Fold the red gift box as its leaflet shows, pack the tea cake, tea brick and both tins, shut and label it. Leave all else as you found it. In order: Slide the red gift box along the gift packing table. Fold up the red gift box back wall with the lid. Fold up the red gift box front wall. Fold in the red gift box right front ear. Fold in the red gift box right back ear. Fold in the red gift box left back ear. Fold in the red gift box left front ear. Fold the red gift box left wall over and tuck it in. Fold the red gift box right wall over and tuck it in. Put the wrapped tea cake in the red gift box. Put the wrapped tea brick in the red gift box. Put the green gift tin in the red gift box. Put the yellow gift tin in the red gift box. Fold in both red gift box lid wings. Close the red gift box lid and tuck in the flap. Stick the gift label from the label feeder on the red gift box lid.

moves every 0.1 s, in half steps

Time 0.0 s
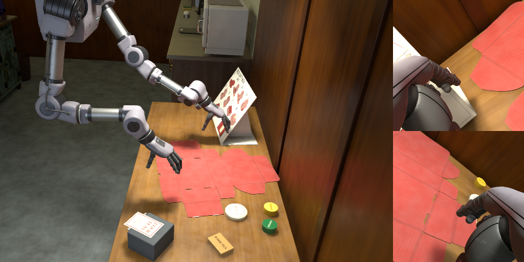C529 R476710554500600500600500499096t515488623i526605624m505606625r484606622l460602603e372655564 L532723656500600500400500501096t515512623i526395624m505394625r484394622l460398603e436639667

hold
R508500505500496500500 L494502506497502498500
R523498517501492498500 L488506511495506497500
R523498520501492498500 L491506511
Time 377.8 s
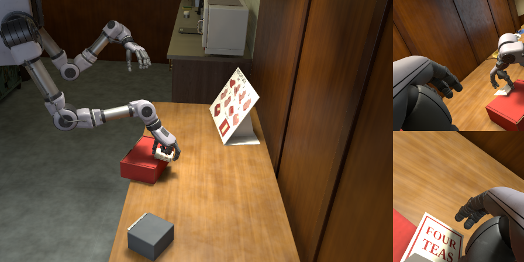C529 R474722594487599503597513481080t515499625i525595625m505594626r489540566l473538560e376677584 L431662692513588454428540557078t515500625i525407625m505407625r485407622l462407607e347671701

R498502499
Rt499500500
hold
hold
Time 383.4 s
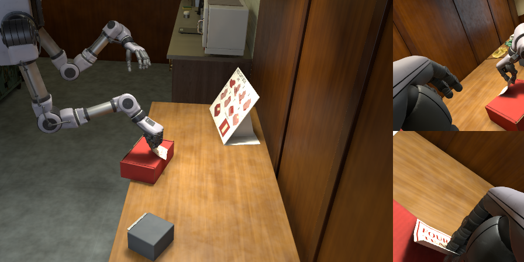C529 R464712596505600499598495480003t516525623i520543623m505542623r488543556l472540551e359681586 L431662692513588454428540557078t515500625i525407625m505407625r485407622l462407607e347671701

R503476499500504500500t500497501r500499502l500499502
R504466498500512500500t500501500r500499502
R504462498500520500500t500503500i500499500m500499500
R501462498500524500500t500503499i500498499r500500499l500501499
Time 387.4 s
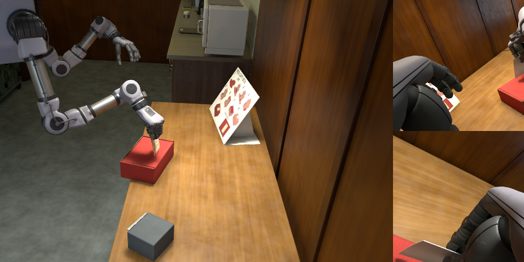C529 R465701595505600498589495455002t516525624i520542623m505543623r488542558l472539553e369678575 L416662716520588457420540544078t515500625i525407625m505407625r485407622l462407607e331671711

Rt500504499r500501498l500501498
Rt500501500
R501502498t500496501i500504502m500502501
R503508495500504500500r500499501l500499501
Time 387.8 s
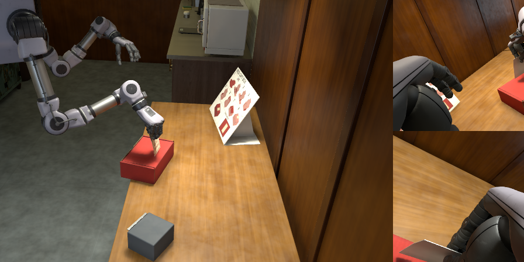C529 R465701595505600498589495455002t515525624i520541622m505543623r488543557l472540551e369678575 L416662716520588457420540544078t515500625i525407625m505407625r485407622l462407607e331671711

R504516493500508500500t500498500r500499502l500499502
R503520495500508500500t500501500m500499500
R502518497t500503499i500499500
R501516498500502500500t500503499m500498499r500501499l500501499
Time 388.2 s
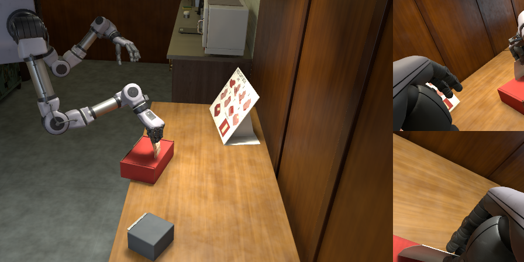C529 R466705594504600498587495451003t516525624i520543623m505543624r488542558l473539553e369678576 L416662716520588457420540544078t515500625i525407625m505407625r485407622l462407607e331671711

R497514501r500501498l500501498
R488512504t500497501i500502501m500501501
R477514507m500502501r500499500l500499501
R470516509r500499502
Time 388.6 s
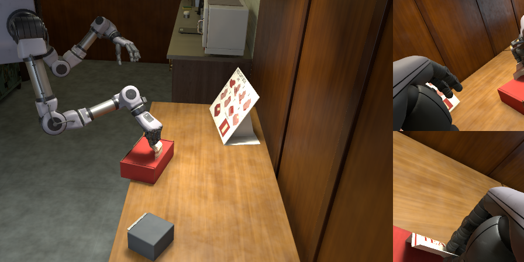C529 R463708594504600498587495451004t515524624i520544623m505543624r488543557l472540552e366679577 L416662716520588457420540544078t515500625i525407625m505407625r485407622l462407607e331671711

R470520509t500500499m500500499
R473524509t500502499i500499499m500499499r500500501
R477526507t500503499i500498499r500500499l500501499
R480528506m500499500r500501498
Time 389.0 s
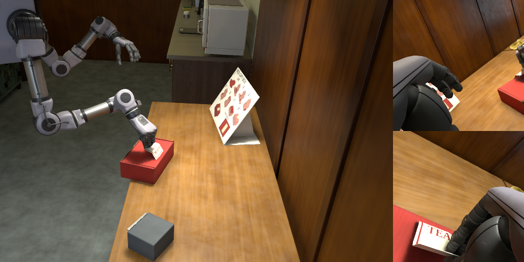C529 R457713596504600497587495451002t516526623i520543623m505543623r488542558l472540552e359680578 L416662716520588457420540544078t515500625i525407625m505407625r485407622l462407607e331671711

R482530505t500498501i500501501m500501501r500500499
R485530505r500500501l500500501
R486530503l500499501
R491526504t500501500m500499500
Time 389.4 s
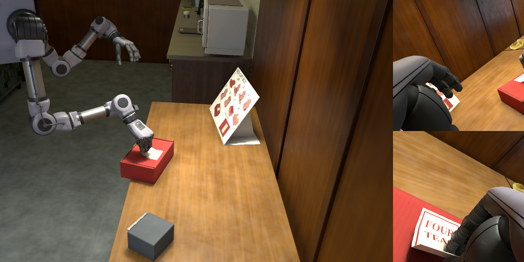C529 R454719597504600498587495451006t515523624i520544623m505544624r488542558l472540553e355681580 L416662716520588457420540544078t515500625i525407625m505407625r485407622l462407607e331671711

R492522502t500503499i500499499m500499499
R494518501t500504499i500498499m500498499r500500499l500501499
R496514502r500501498
R497508501t500502500l500501498
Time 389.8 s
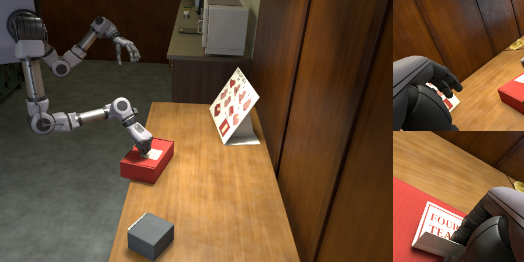C529 R453723598504600497587495451002t516525623i520542622m505542623r488542557l472540552e353681581 L416662716520588457420540544078t515500625i525407625m505407625r485407622l462407607e331671711

hold
hold
R497500501t500502499
R494500501r500500499
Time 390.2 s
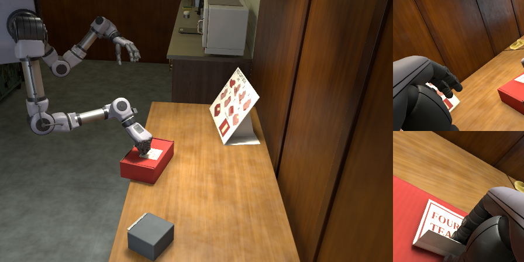C529 R452723598504600498587495451000t516526623i520542622m505542623r488543556l472540551e353681581 L416662716520588457420540544078t515500625i525407625m505407625r485407622l462407607e331671711

R493500503
R493500503t500502500
hold
Rt500502500
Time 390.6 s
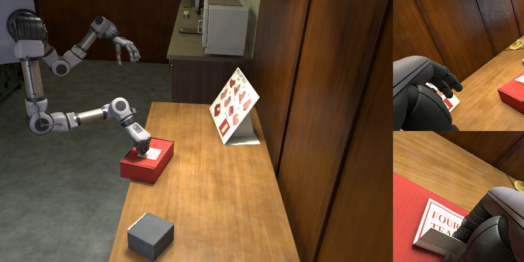C529 R451723598504600498587495451000t516527623i520542622m505542623r488543556l472540551e351681581 L416662716520588457420540544078t515500625i525407625m505407625r485407622l462407607e331671711

Rt500502499
Rm500500499
Rt500502499i500499500
R501504498501500503500
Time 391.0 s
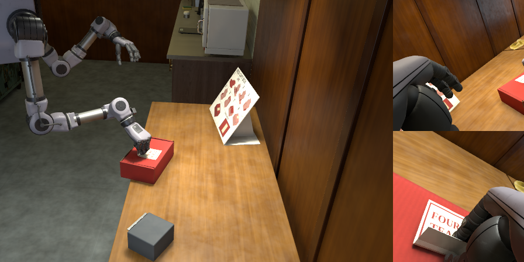C529 R451723598504600498587495451000t516528623i520542622m505541622r488543556l472540551e351681581 L416662716520588457420540544078t515500625i525407625m505407625r485407622l462407607e331671711

R501506498502500504500t500502500
R501506498504500505500
R501506498503500507500
hold
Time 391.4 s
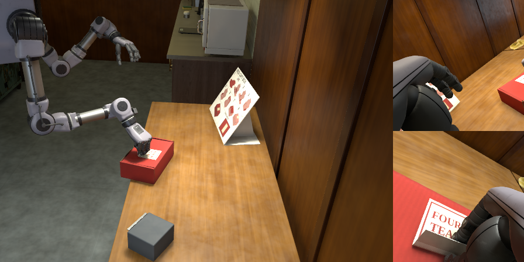C529 R451724598500600500587500451000t515527623i520541622m505542622r488543556l472540551e353681580 L416662716520588457420540544078t515500625i525407625m505407625r485407622l462407607e331671711

hold
hold
Ri500502501m500503500
hold
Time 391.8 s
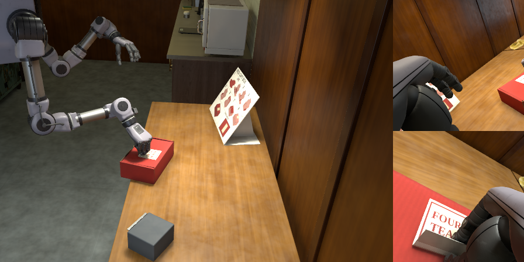C529 R451724598500600500587500451000t515527623i520541622m505542622r488543556l472540551e354681580 L416662716520588457420540544078t515500625i525407625m505407625r485407622l462407607e331671711

Ri500502501
Ri500502501m500503500
hold
Rm500503500
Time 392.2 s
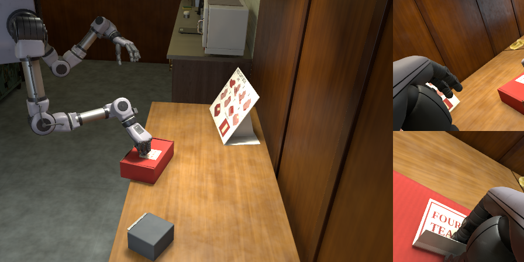C529 R451724598500600500587500451002t515527623i520542622m505546622r488543556l472540551e354681580 L416662716520588457420540544078t515500625i525407625m505407625r485407622l462407607e331671711

Rm500503500
hold
Rm500503500
Rm500503500
hold
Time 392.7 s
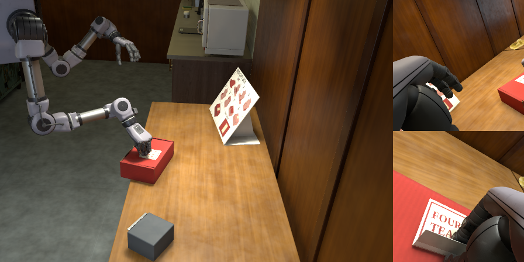C529 R451724598500600500587500451004t515527623i520542622m505550622r488543556l472540551e353681580 L416662716520588457420540544078t515500625i525407625m505407625r485407622l462407607e331671711

Rm500503500
Rm500502500
R500504500501498503500t500501500i500501500m500499500
R502502501503496507500t500499500
R502500501505494508500m500499500
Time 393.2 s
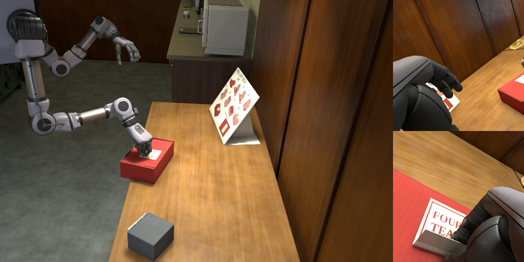C529 R451724598498600501588502452005t515527623i520542622m505551622r488543556l472540551e355681580 L416662716520588457420540544078t515500625i525407625m505407625r485407622l462407607e331671711

R499500502505494508500t500498500i500501501m500501500
R499498502503494507500i500502501m500502500
R499498502503496507500t500497500i500504501m500504500
R499498502505496508500t500493500i501513503m500510502r500499503l500499502
